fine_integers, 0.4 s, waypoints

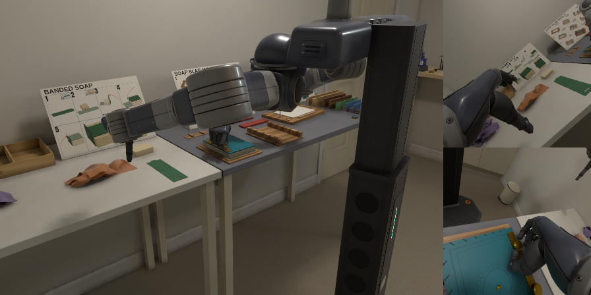R 490 -107 35, -2 5 -100, -44 90 6, 15, tips 17 26 107, 17 68 108, 6 44 74, -9 40 65, -22 40 57. L 473 362 223, 47 -28 -84, -72 43 -55, 96, tips 15 12 123, 21 -106 124, 4 -106 125, -13 -107 122, -28 -104 102. Base. Camera -331 941 583, 58 -73 -38, -79 -62 -2
48971,-10711,3514,7058,-30476,-842,1455,1710,2638,10652,1747,6808,10784,615,4378,7365,-947,4013,6465,-2162,3982,5737,47251,36191,22294,-13600,24124,-7167,9600,1496,1202,12307,2108,-10568,12423,399,-10622,12529,-1253,-10687,12155,-2814,-10439,10221,0,0,0

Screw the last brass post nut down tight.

48845,-10589,3475,18628,-24922,-613,1501,1688,2571,10702,1748,6812,10780,616,4366,7355,-949,4013,6546,-2138,3970,5857,47242,36256,22288,-13609,24131,-7175,9600,1505,1199,12309,2110,-10568,12423,399,-10622,12529,-1255,-10687,12156,-2816,-10439,10221,-3,-4,-1
